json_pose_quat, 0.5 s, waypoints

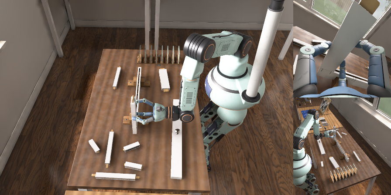R 499 307 154, 100 1 0, 1 -100 -1, 65, tips 0 -38 147, 36 21 147, -35 22 147. Base. Camera 421 1102 1097, 2 -69 -72, -100 -3 0
{"arm": {"position": [0.499, 0.307, 0.154], "rotation": [0.005, -0.709, 0.001, -0.705], "gripper": 0.065, "thumb": [0.000, -0.038, 0.147], "index": [0.036, 0.021, 0.147], "middle": [-0.035, 0.022, 0.147]}, "base": [0.000, 0.000, 0.000]}

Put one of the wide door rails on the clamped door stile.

{"arm": {"position": [0.498, 0.306, 0.153], "gripper": 0.107, "thumb": [0.000, -0.065, 0.146], "index": [0.054, 0.032, 0.147], "middle": [-0.054, 0.032, 0.147]}}
